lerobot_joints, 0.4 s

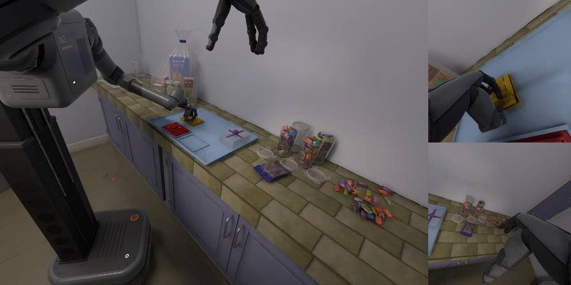R joints 81 79 -44 97 -98 88 -143, 566 -205 1292, 1 0 -100, 100 0 1, 96, tips 17 -11 123, 29 104 124, 6 105 125, -18 105 121. L joints 1 47 -29 97 3 -68 85, 511 404 784, -1 1 -100, -69 -72 0, 4, tips 17 -31 108, 25 -58 110, 6 -45 63, -13 -42 57. Torso joints 716. Base. Camera 423 -712 1345, 19 82 -54, 98 -17 8
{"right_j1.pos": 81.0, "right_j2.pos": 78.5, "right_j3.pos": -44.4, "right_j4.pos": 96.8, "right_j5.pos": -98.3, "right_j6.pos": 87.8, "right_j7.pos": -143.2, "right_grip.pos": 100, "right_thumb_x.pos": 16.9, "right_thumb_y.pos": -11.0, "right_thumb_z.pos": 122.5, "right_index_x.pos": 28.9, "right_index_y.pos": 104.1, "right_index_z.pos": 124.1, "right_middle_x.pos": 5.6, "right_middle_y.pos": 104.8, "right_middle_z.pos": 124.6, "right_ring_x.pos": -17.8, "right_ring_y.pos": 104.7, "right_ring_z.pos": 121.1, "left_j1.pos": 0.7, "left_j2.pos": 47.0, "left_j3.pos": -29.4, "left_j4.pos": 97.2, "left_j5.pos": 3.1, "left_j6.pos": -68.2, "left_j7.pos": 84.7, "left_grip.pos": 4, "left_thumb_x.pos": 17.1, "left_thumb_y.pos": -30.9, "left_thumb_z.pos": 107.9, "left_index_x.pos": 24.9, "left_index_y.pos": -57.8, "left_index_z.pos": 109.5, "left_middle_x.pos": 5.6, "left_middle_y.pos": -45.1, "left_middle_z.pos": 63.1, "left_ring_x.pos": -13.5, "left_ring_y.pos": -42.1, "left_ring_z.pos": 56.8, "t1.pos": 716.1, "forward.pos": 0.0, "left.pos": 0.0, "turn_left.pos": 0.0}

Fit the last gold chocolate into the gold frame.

{"right_j1.pos": 80.9, "right_j2.pos": 78.5, "right_j3.pos": -44.4, "right_j4.pos": 96.8, "right_j5.pos": -98.3, "right_j6.pos": 87.8, "right_j7.pos": -143.2, "right_grip.pos": 100, "right_thumb_x.pos": 17.0, "right_thumb_y.pos": -11.3, "right_thumb_z.pos": 123.3, "right_index_x.pos": 28.9, "right_index_y.pos": 104.0, "right_index_z.pos": 124.2, "right_middle_x.pos": 5.6, "right_middle_y.pos": 104.3, "right_middle_z.pos": 125.1, "right_ring_x.pos": -18.0, "right_ring_y.pos": 104.8, "right_ring_z.pos": 121.1, "left_j1.pos": 1.0, "left_j2.pos": 46.3, "left_j3.pos": -30.0, "left_j4.pos": 96.3, "left_j5.pos": 2.5, "left_j6.pos": -67.9, "left_j7.pos": 85.0, "left_grip.pos": 0, "left_thumb_x.pos": 18.3, "left_thumb_y.pos": -37.9, "left_thumb_z.pos": 105.2, "left_index_x.pos": 25.0, "left_index_y.pos": -51.3, "left_index_z.pos": 106.2, "left_middle_x.pos": 5.6, "left_middle_y.pos": -45.1, "left_middle_z.pos": 63.0, "left_ring_x.pos": -13.3, "left_ring_y.pos": -41.3, "left_ring_z.pos": 57.5, "t1.pos": 716.1, "forward.pos": 0.0, "left.pos": 0.0, "turn_left.pos": 0.0}
